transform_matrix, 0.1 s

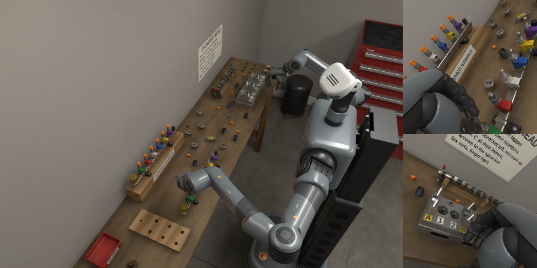R 342 -522 160, 1 1 -100, 92 -40 0, 36, tips 17 21 123, 26 73 125, 6 73 124, -13 40 66. L 528 296 126, 0 0 -100, -78 62 0, 8, tips 17 -33 124, 24 -57 124, 6 -58 124, -14 -43 56. Base. Camera 211 963 1194, 26 -66 -71, -93 -36 0
right matrix: 0.399 0.917 0.005 0.342 0.917 -0.399 0.014 -0.522 0.015 -0.001 -1.000 0.160; gripper: 0.036; thumb: 0.017 0.021 0.123; index: 0.026 0.073 0.125; middle: 0.006 0.073 0.124; ring: -0.013 0.040 0.066
left matrix: -0.622 -0.783 0.001 0.528 -0.783 0.622 -0.001 0.296 0.000 -0.001 -1.000 0.126; gripper: 0.008; thumb: 0.017 -0.033 0.124; index: 0.024 -0.057 0.124; middle: 0.006 -0.058 0.124; ring: -0.014 -0.043 0.056
base: 0.000 0.000 0.000

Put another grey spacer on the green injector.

right matrix: 0.399 0.917 0.005 0.342 0.917 -0.399 0.014 -0.522 0.015 0.000 -1.000 0.160; thumb: 0.017 0.020 0.123; index: 0.026 0.072 0.125; middle: 0.006 0.074 0.124; ring: -0.013 0.040 0.067
left matrix: -0.620 -0.785 0.001 0.529 -0.785 0.620 0.000 0.295 0.000 -0.001 -1.000 0.123; gripper: 0.001; thumb: 0.019 -0.053 0.117; index: 0.023 -0.047 0.121; middle: 0.006 -0.048 0.119; ring: -0.013 -0.043 0.056
